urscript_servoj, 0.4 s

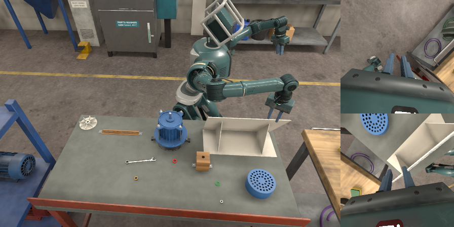R joints 137 54 -125 92 -64 94 131, 461 -334 1069, 1 0 -100, -98 18 -1, 28. L joints 99 65 -65 114 93 -111 -80, 416 311 1087, 26 6 -96, 76 -63 17, 19. Torso joints 336. Base. Camera 344 -1230 1839, -32 65 -69, 90 43 -1
servoj([2.3906, 0.9393, -2.1892, 1.5994, -1.1221, 1.6363, 2.2838]) # right
rq_move(190) # right
servoj([1.7226, 1.1317, -1.1335, 1.9954, 1.6215, -1.9419, -1.3974]) # left
rq_move(211) # left
set_torso([0.336])
set_base([0.000, 0.000, 0.0000])

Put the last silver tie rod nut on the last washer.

servoj([2.4291, 1.1658, -2.2086, 1.5921, -1.2626, 1.7392, 2.0506]) # right
set_base([0.000, 0.000, -0.0001])
